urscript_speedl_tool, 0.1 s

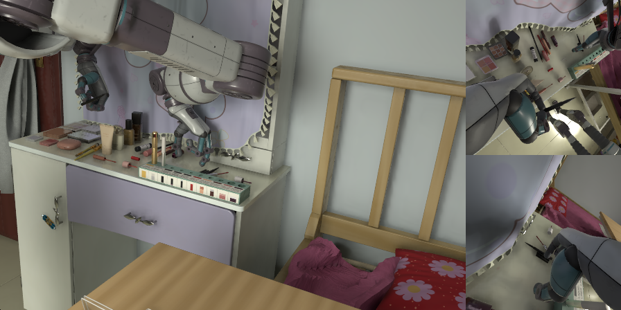R -94 504 1404, -10 99 6, 86 12 -50, 44, tips 20 14 150, 22 102 151, 9 54 92. L -447 378 1483, -15 39 -91, -49 -83 -27, 0, tips 24 -46 133, 28 -69 136, 9 -56 79. Base. Camera 551, 3 33 94, 100 -8 0

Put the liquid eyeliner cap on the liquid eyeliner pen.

speedl(in_tool([0.002, 0.011, 0.008, 0.04, 0.01, 0.09]), a=5) # right
rq_move(161) # right
set_thumb([0.000, 0.000, 0.000]) # right
set_index([0.000, 0.000, 0.000]) # right
set_middle([0.000, 0.000, 0.000]) # right
speedl(in_tool([0.000, 0.000, 0.000, 0.00, 0.00, 0.00]), a=5) # left
rq_move(255) # left
set_thumb([0.000, 0.000, 0.000]) # left
set_index([0.000, 0.000, 0.000]) # left
set_middle([0.000, 0.000, 0.000]) # left
set_base([0.000, 0.000, 0.00])
